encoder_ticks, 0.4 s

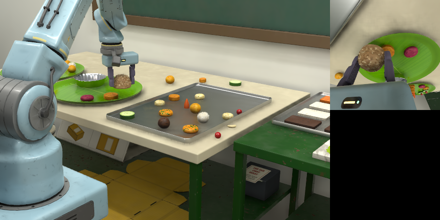R joints -10 40 24 96 -36 57 -37, 542 238 64, 0 0 -100, -91 42 0, 56. Torso joints 402. Camera -417 -755 435, 73 60 -32, 63 -77 0
1933,2500,2325,3142,1640,2697,1623,56,402

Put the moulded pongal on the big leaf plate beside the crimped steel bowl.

1828,2598,2309,2966,1611,2784,1632,55,403
